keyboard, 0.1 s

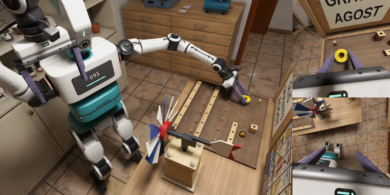R -282 372 455, 0 100 0, -75 0 -66, 128. L 522 839 829, 62 70 -35, -50 0 -87, 57. Base. Camera 888, -5 69 72, 100 8 0

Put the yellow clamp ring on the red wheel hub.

L> a15 r13 s3 k1 l2 x10
